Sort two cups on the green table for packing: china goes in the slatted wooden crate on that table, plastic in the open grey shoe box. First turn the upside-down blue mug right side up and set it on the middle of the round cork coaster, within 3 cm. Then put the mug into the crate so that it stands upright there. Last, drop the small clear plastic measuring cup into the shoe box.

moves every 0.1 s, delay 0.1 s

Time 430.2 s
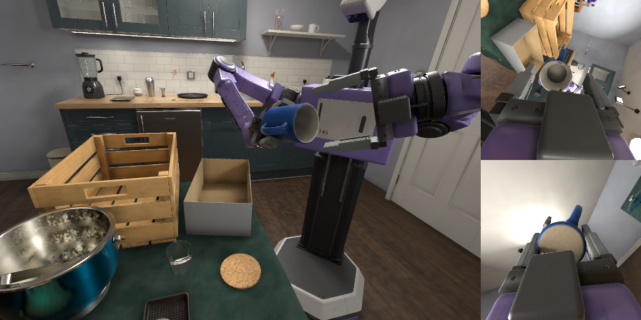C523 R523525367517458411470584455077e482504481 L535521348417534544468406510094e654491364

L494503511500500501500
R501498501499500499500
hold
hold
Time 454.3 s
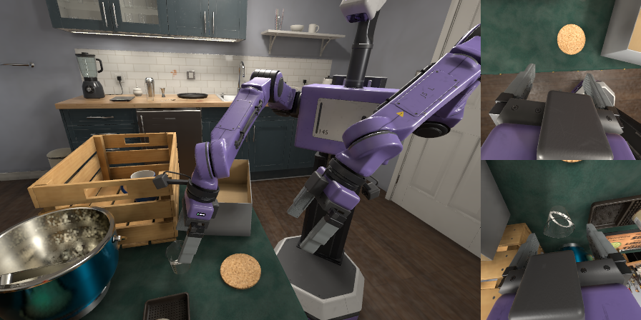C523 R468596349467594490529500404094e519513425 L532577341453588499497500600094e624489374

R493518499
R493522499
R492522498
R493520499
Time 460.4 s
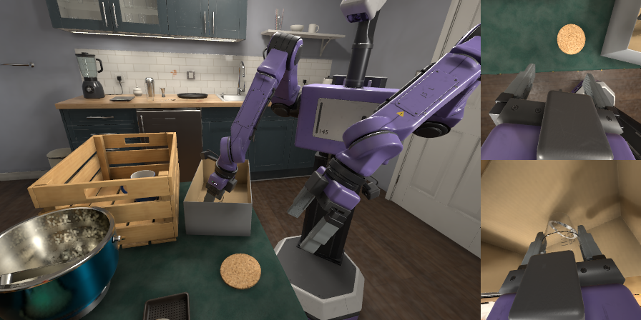C523 R479606406469594515458500409071e533488433 L532577341453588499497500600094e624489374

hold
R500496500
R500491500
R500480500
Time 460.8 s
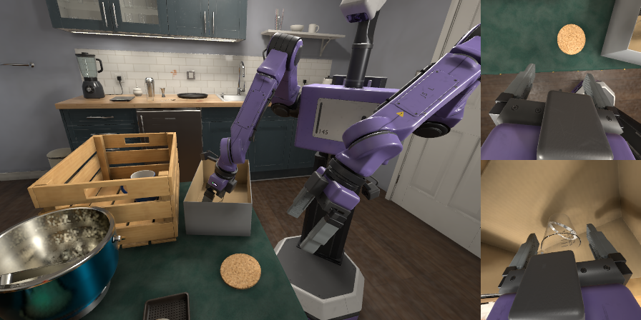C523 R479607406468594515458500409094e533488433 L532577341453588499497500600094e624489374

R500466500
R500451500
R500439500
R500434500
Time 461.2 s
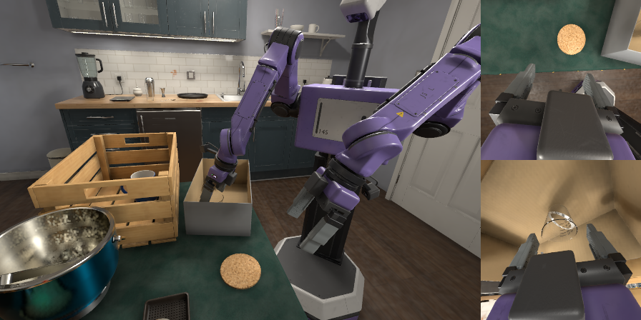C523 R479596406468594515458500409094e535480440 L532577341453589499497500600094e624489374

R500436500
R501446501
R500460501
R500475501
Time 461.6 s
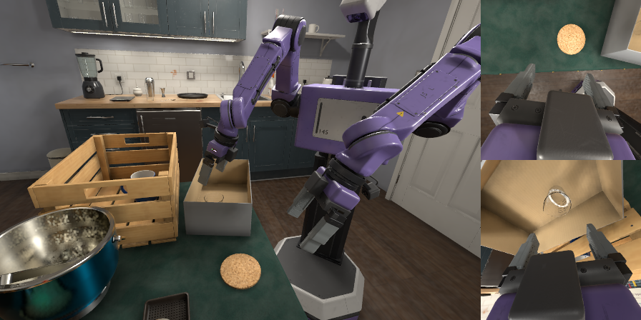C523 R479577406468594514458500409094e538472450 L532577341453588499497500600094e624489374

R500487500
hold
hold
hold
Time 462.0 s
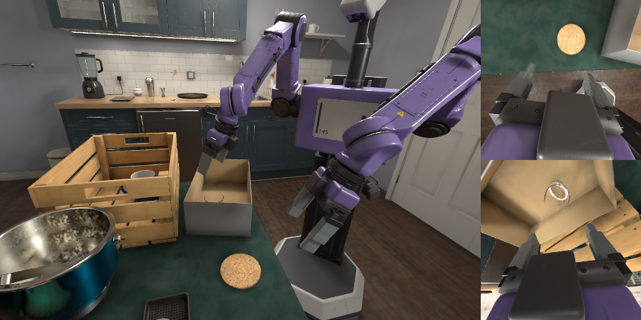C523 R479572406468594515458500409094e538471452 L532577341453588499497500600094e624489374

hold
hold
hold
hold
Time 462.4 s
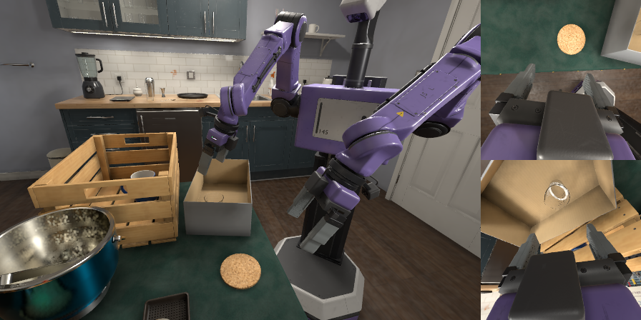C523 R479572406468594515458500409094e538471452 L532577341453588499497500600094e624489374

hold
hold
hold
hold
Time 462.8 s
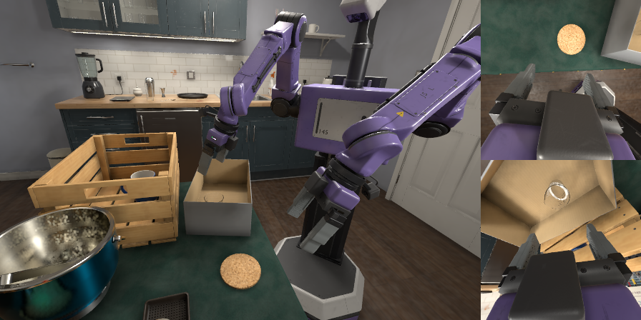C523 R479572406468594515458500409094e538471452 L532577341453588499497500600094e624489374

done
